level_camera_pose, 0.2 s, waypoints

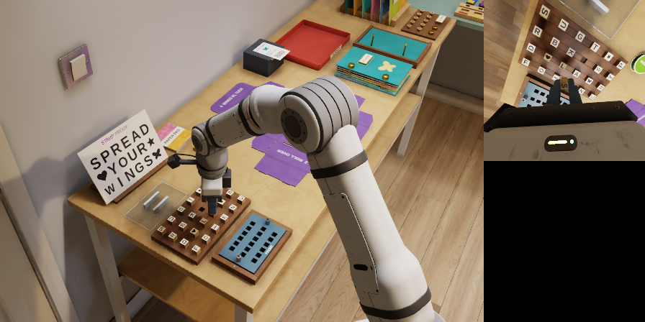R -53 905 812, -1 100 0, -4 -1 100, 15. Base. Camera 993, 1 68 73, 100 -2 0
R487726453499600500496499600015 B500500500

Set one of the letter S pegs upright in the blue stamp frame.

R492726444499600500455500590000
